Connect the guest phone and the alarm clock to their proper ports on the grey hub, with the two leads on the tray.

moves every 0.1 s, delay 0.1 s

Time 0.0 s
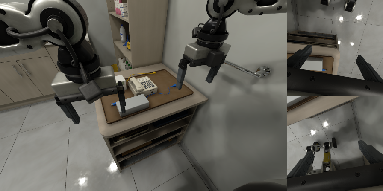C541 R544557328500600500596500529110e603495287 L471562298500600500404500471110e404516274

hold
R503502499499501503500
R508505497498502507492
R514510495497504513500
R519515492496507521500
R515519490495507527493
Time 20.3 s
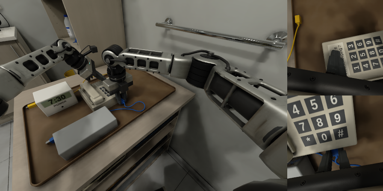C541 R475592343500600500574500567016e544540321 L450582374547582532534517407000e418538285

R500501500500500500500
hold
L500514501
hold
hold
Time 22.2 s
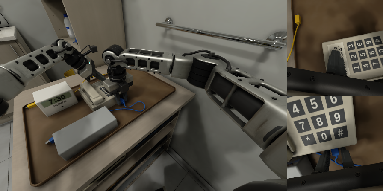C541 R475592343500600501574500567027e544540321 L450582374547582532534517407000e419538285

R500496501 L501496500
R501487500 L500483498499500502500
R502476498 L498468494500499502510
R502466497 L493466483499498503508
R502461497499500500503 L488472471497497505500
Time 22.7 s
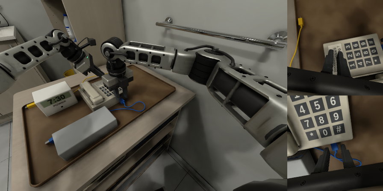C541 R476583342500600501574500567027e545535321 L449572370544584531534516408008e413532282

R501465498 L484479460495495507504
R501475499500500500500 L482485451493493508512
R500486500 L480491445492493509500
R500494500 L479495443492493509506
L479498443492492508500
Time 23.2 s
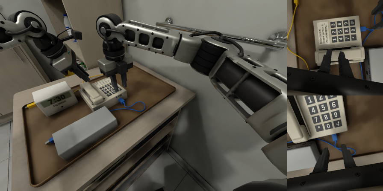C541 R477571342500600500574500567030e545529321 L439564345527593526543512411024e392524267

L479501443491492508505
L479503444490492508500
L480506445490492508500
L481513447490492508500e484498472
L482522451490492507500e486501474
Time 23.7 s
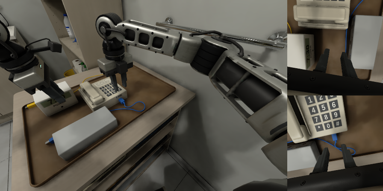C541 R477571342500600500574500567030e545530321 L428567316510599514555506417029e381521250

L484529458490492506500
L487532465491493505500
L491527474493494504500
L494518483495496503500
L497510491
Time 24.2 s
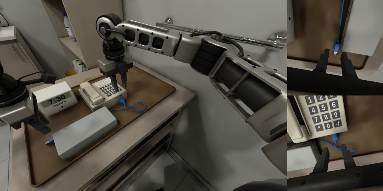C541 R477571342500600500574500567030e545530321 L422581299500600501564501423029e377525242

hold
L500501500499500500500
hold
hold
hold
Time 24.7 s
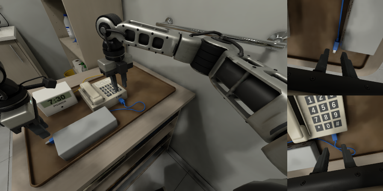C541 R477571342500600500574500567030e545530321 L422582298500600500565500424029e376526242

hold
R500500499
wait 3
L500503500
L500507499500500500497
L499513498500501500500
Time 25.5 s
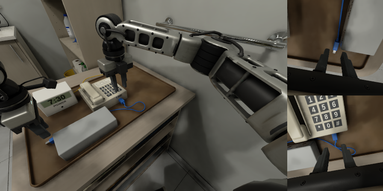C541 R477571342500600500574500567030e545530321 L422583298500600500565500424029e376526242

L499517498
L499518498500501500500
L500518499500501500500
L500516499
L500514500
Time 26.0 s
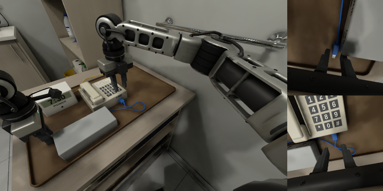C541 R477571342500600500574500567030e545530321 L421592297500600500563500423026e376530242

L500510500500500500497
L500507500500500500497
hold
hold
L500500500500500500477
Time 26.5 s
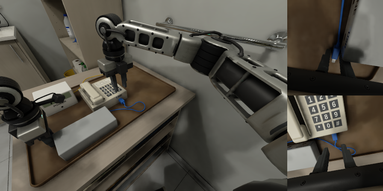C541 R477571342500600500574500567030e545530321 L421595297500600500563500423023e376531242

hold
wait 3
L498500499
L495500498
L491500496
L490500495
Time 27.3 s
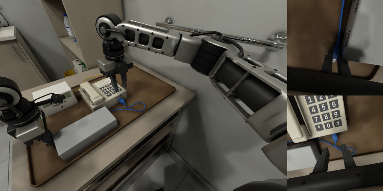C541 R477571342500600500574500567030e545530321 L420595297500600500563500423013e375531240

L491500496
L493500497500500500516
hold
hold
L500500500
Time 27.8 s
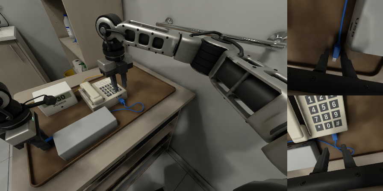C541 R477571342500600500574500567030e545530321 L416595295500600500563500422029e374531237

L500499500
L500495500
L500489501
L503483503e502490504
L506481505
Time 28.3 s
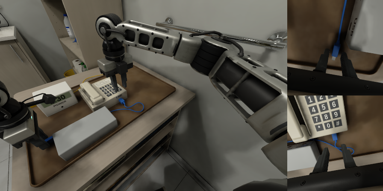C541 R477571342500600500574500567030e545530321 L416592295500600500563500423029e375529237

L508484506
L507489506
L504495504
L502498502
hold
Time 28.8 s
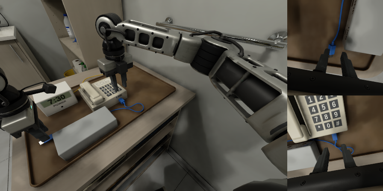C541 R477571342500600500574500567030e545530321 L419586298500600500563500422029e376527241

L500500500
hold
L499502501
L498504502500499500504
L496507503500497500500
L494509504500496500500
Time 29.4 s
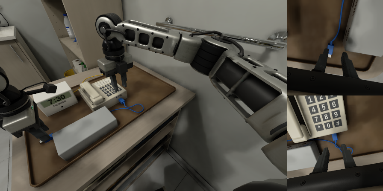C541 R477571342500600500574500567030e545530321 L419587299500600500564500423033e376527241

L495511504500497500500
L496512504500498500500
L498513502
L499513500
L500510500
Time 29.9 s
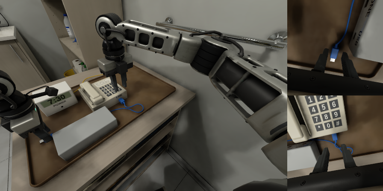C541 R477571342500600500574500567030e545530321 L417593300500600499567499426033e376530241

L501506501
hold
hold
L500500500500499500467
hold
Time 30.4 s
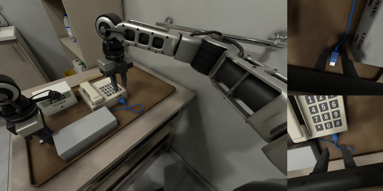C541 R477571342500600500574500567030e545530321 L417595300500600500567500426033e376531242

hold
hold
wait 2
R497500495501500502497 L500495500
R493500488502501504500 L500489500
R488500477503501508492 L500479500
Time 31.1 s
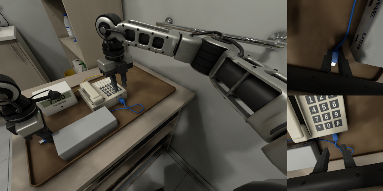C541 R476571340498600501574501567027e546530321 L417594300500600500568500427016e376530242

R482499466505501512485 L500470500
R476499457507501516500 L500463500
R473499452508501518495 L500460501500498500500
R472500450508500518500 L501466507500491500500e503484504
R473501452508499517495 L502474513500483500500
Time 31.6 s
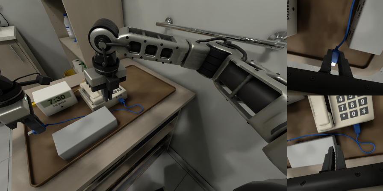C541 R466571322476596512574510566005e549533322 L417578301500600500569500427016e376525241

R476505458508499516500 L504485520500475501500
R481508466507499514500 L505494525500468500500
R487508478505499510500 L506499528500464500500
R493507488503499506500 L506501528500462500500
R497505495 L505505527500461500500
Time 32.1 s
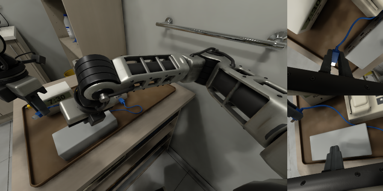C541 R454574302451584525569520570000e544539321 L420571313500600499597500474016e383520253

L505510524501461500500e512498518
L504516521501462501500
L504519519500462501500
L503521516500465500500
L502518513501470500500
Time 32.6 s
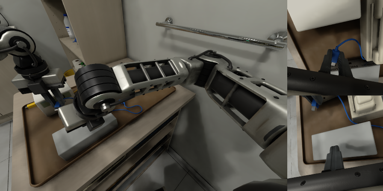C541 R453575301450583525568520570000e544539321 L422577324500600499593500537016e388521261

L501513508501479500500
L501508506500487500500
L501504503500494500500
hold
hold
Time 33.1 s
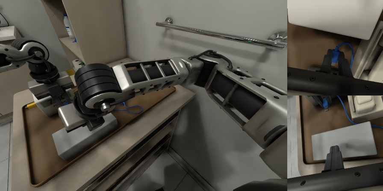C541 R453575301450583525568520570000e544539321 L423583328500600500575500567016e390524264

hold
hold
R500504500 L504502498
R500508500 L508505495
R500513499 L514510492
R500517499 L519513489500499500500
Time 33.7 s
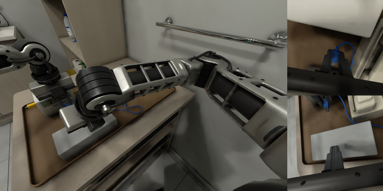C541 R453577301450583525568520570000e544541321 L425585327500600500575500566016e390524264

R500517499 L522514487
R500513500 L522514488
R500510500 L517511491
R500512501 L511508494
R500513501 L505504498
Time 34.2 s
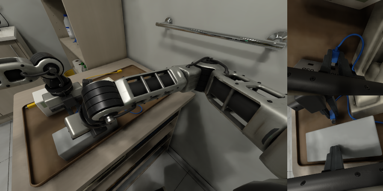C541 R453582301449582525568521570000e545544321 L435591321500600500574500567016e390527265

R500515501
L500500501
hold
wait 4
L499501502
hold
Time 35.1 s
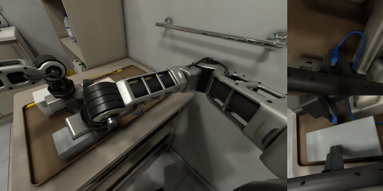C541 R453582301448582526568521570000e545544321 L436592321500600500574500567016e391527266

L499501502
hold
L499501501
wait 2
L500502500
L501502499
L502502499
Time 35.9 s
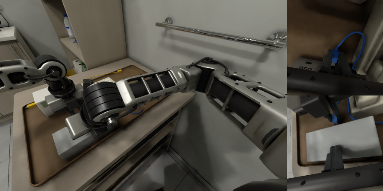C541 R453582301448582526568521570000e545544321 L436592321500600500574500567016e391527266

L503501498
L504501496
L505500495499500499500
L506500494
L507501492498500499500
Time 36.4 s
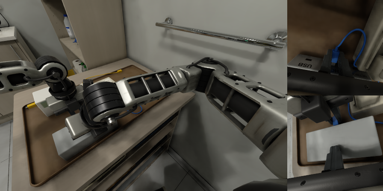C541 R453582301448582526568521570000e545544321 L438592318500600500574500567016e390527265

L507501492
L508501491498501498500
L508501491
hold
hold
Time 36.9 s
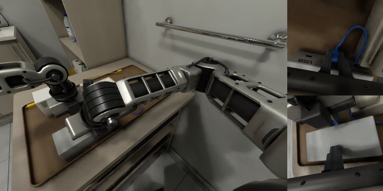C541 R453582301449582526568521570000e545544321 L440592317500600501574499567016e390527265

L504501495
L502501497497500499500
L500501500498500500500
L498501502
hold
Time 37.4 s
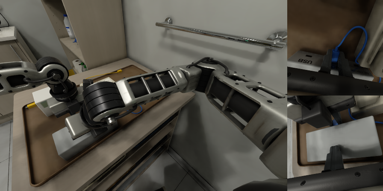C541 R453582301448582526568521570000e545544321 L439592317500600500574500567016e390527266

L498501502500500500500
hold
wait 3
L498501502500500500509
hold
L498499502500500500510
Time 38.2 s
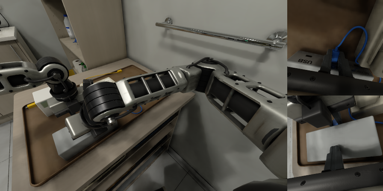C541 R453582301448582526568521570000e545544321 L439592317500600499574500567016e390527266

L498495502
L498487502500500500504e500491499
R500514501 L497478503e500487498
R500510501 L496467503e500482496
R500503501 L494458502
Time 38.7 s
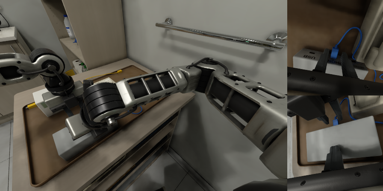C541 R453582301449582526568521570000e545544321 L438582318500600500574500567030e391522264

R500491502498501498500 L488456498500499500493
R499476503498502499500 L479461491500498500500
R497467507498507499510 L469471485500497500494
R496469514496514497508 L459482480500497500500
R493476524493521496507 L452491476500497500494
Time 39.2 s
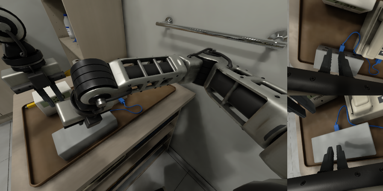C541 R453570305454585527576521561006e541536321 L425564312500600500571500570017e384515253

R491482531490528495500 L449496474500497500500
R490488536489532496510e476492495 L448498474500497500497
R489493538488534497500 L448498474499497501500
R487497538487534499508 L451497476499497501495
R487499538487534501500 L456497478500497500500
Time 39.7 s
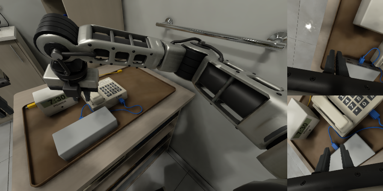C541 R447565323476593527597523505033e529532318 L398563299500600500568500574000e374520232

R486500539488534502503 L466498483500498500500
R486500539488534504500 L478499489
R486500537489533505500 L488499494
R487499533491530506500
R489499526494523505500 L499500500500499500500
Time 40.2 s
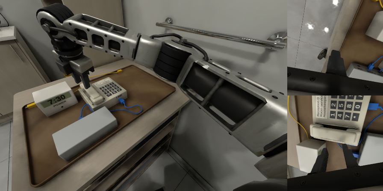C541 R440564342484597518580523444036e516529312 L387561293500600500566500575000e372522224

R493500518497515504500
R496500511499508503500
R498499505
hold
hold
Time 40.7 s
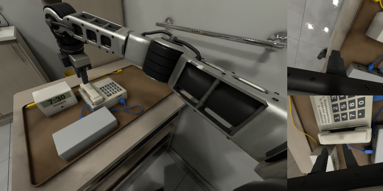C541 R438564347482597517570524432036e512527310 L387562294500600500566500575000e372522225

hold
hold
hold
L501500499
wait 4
R501500501 B500500501
L499500499 B500500502
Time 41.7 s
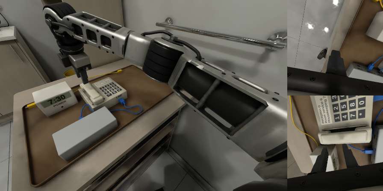C541 R438564347482597517570524433036e512527310 L387562293500600500566500575000e372522224

R501500500500501500500 L499500498 B500500503
R502500500 L499500498 B500500504
R503500502 L499500498 B500500505
R504501502 L499500498500499500500 B500500506
R504500502500501500500 L499500498 B500500508
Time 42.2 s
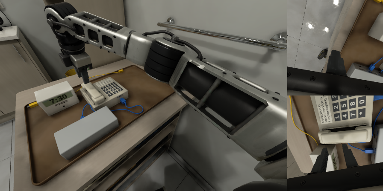C541 R439564348483597517569524432036e513528311 L387562292500600500566500575000e372522223

R505500502 L498500498 B500500509
R506500503500502500500 L498501497 B500500509
R508501504 B500500510
R509500505500502500500 L500500499500499500500 B500500511
R510500504500502500500 L499500498 B500500512
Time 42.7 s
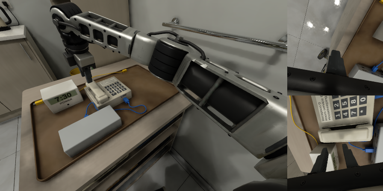C541 R443564350483597518567525430036e516528313 L386562291500600500565500576000e372523222

R510500504500503500500 B500500513
R511500505 L499500498 B500500514
R512500506500502500500 L498500498 B500500515
R513500505500503500500 L498500498500499500500 B500500516
R514500505500504500500 L499500498 B500500517
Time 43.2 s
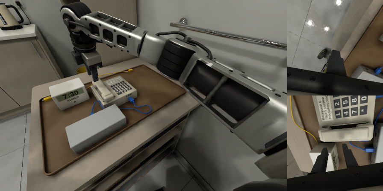C541 R449564352484597518564525427036e522529316 L386562290500600500564500577000e372523220

R515500506499503499500 L499500498 B500500518
R516500506499503500500 B500500518
R517500507500504500500e515506505 L499500499 B500500519
R518500506500504500500 B500500520
R518500506500504500500 L499500498 B500500520
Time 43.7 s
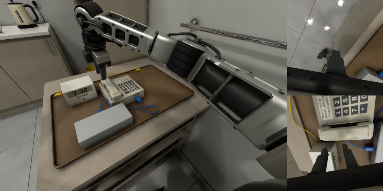C541 R457564355485597519559524423036e529531319 L385561290500600500564500577000e372523219

R519500506500504500500 L499500498500499500500 B500500521
R520501506500504500500 B500500521
R520500505500504500500 L499500499 B500500522
R521500505500504500500 B500500523
R521500505500504500500 B500500523
